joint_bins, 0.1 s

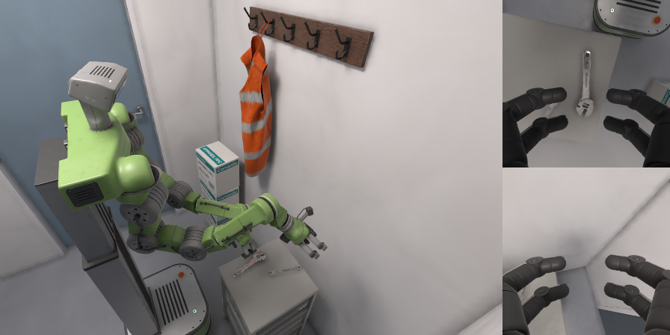R joints 33 -12 78 71 146 108 -149, 548 -499 1095, 63 -39 -67, -26 -92 30, 42, tips 18 -29 130, 18 29 131, -18 29 131, -18 -29 131. L joints -52 23 31 45 42 -122 13, 409 -222 802, 0 0 -100, -16 99 0, 42, tips 18 29 130, 18 -29 130, -18 -29 130, -18 29 131. Torso joints 681. Camera 83 -819 1824, 41 67 -62, 87 -50 2

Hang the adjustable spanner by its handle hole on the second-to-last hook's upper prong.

128 127 127 128 129 126 129 85 128 128 128 128 128 128 128 128 128 128 128 128 128 128 128 127 127 130 127 85 128 128 128 128 128 128 128 128 128 128 128 128 121
